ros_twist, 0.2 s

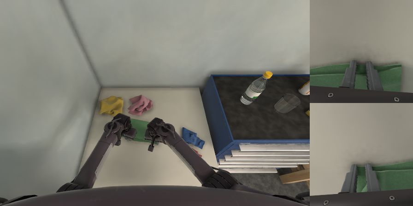R 431 -4 815, -1 0 -100, 18 98 0, 15. L 457 158 815, -1 0 -100, 35 94 0, 17. Base. Head 0 54. Camera 126 0 1643, 58 0 -81, 0 -100 0

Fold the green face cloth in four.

right_twist: {linear: {x: 0.003, y: 0.011, z: 0.000}, angular: {x: 0.01, y: 0.03, z: 0.00}}
right_gripper: {position: 0.010}
left_twist: {linear: {x: 0.002, y: 0.011, z: 0.000}, angular: {x: -0.01, y: -0.02, z: -0.01}}
left_gripper: {position: 0.012}
cmd_vel: {linear: {x: 0.000, y: 0.000}, angular: {z: 0.00}}
head: {pan: 0.00, tilt: 0.00}
